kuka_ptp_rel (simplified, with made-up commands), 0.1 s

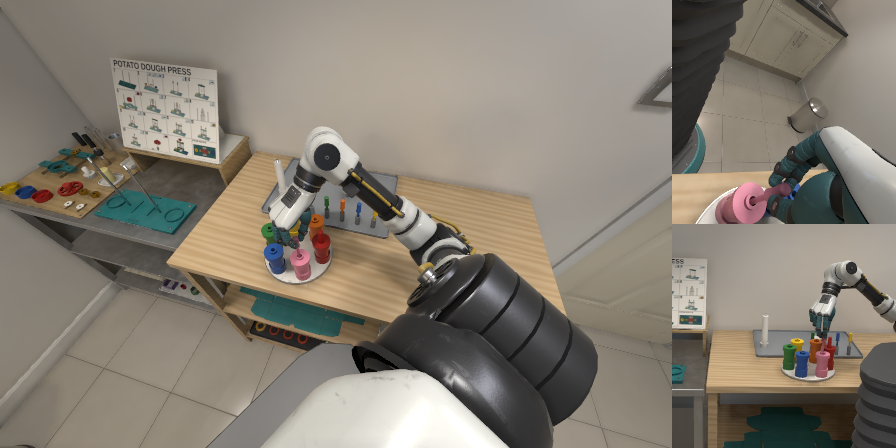R joints 15 43 126 89 -103 -43, 364 -236 170, 0 1 -100, 5 100 1, 6, tips 15 35 124, 24 56 125, 6 56 125, -10 43 56, -22 42 50. Torso joints 400. Base. Head -44 50. Camera 51 -59 648, 45 -45 -77, -70 -72 1

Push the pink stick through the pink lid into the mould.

PTP_REL {A1 -1.00, A2 -1.14, A3 -0.42, A4 -1.87, A5 -0.01, A6 -1.45}
GRIP(0.0)
